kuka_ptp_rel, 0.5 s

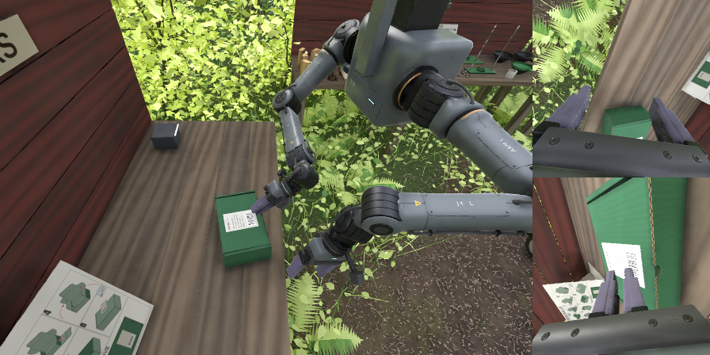R joints 51 -7 -93 78 4 -85 -1, 501 187 126, 79 1 -62, -62 -1 -79, 13. L joints 96 93 -109 121 -55 -18 23, 423 459 183, 43 1 -90, 90 1 43, 88. Torso joints 449. Base. Camera 613 731 855, -18 -68 -72, -97 23 2

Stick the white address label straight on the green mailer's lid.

R: PTP_REL {A1 -2.31, A2 -6.75, A3 18.42, A4 -20.84, A5 -8.72, A6 12.77, A7 -9.45}
L: PTP_REL {A1 -0.05, A2 0.02, A3 -0.04, A4 0.12, A5 0.04, A6 -0.06, A7 0.07}
